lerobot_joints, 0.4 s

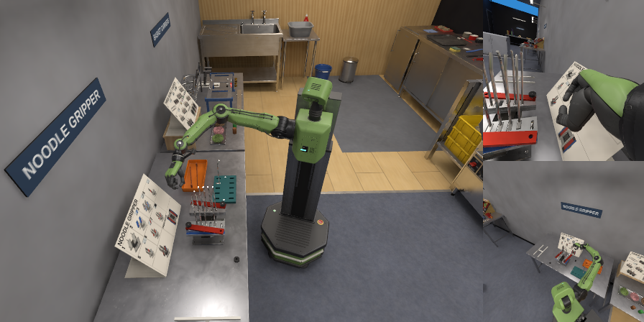R joints -27 106 67 32 129, 549 -568 1013, 38 35 -86, 92 -21 32, 3, tips 17 33 107, 18 60 108, 6 43 74, -10 40 66. Torso joints 610. Base. Camera 1309 45 1973, -71 -26 -65, -33 95 -2
{"j1.pos": -27.4, "j2.pos": 105.9, "j3.pos": 67.3, "j4.pos": 31.9, "j5.pos": 128.7, "grip.pos": 3, "thumb_x.pos": 17.4, "thumb_y.pos": 33.4, "thumb_z.pos": 106.8, "index_x.pos": 18.0, "index_y.pos": 60.2, "index_z.pos": 107.9, "middle_x.pos": 6.2, "middle_y.pos": 43.0, "middle_z.pos": 73.6, "ring_x.pos": -9.6, "ring_y.pos": 39.8, "ring_z.pos": 66.2, "t1.pos": 610.4, "forward.pos": 0.0, "left.pos": 0.0, "turn_left.pos": 0.0}

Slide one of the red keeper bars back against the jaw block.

{"j1.pos": -27.1, "j2.pos": 106.4, "j3.pos": 66.8, "j4.pos": 32.8, "j5.pos": 129.2, "grip.pos": 4, "thumb_x.pos": 17.3, "thumb_y.pos": 33.4, "thumb_z.pos": 106.7, "index_x.pos": 17.9, "index_y.pos": 60.6, "index_z.pos": 107.6, "middle_x.pos": 6.3, "middle_y.pos": 43.3, "middle_z.pos": 73.1, "ring_x.pos": -9.7, "ring_y.pos": 40.3, "ring_z.pos": 65.8, "t1.pos": 562.6, "forward.pos": -0.1, "left.pos": 0.0, "turn_left.pos": 0.0}
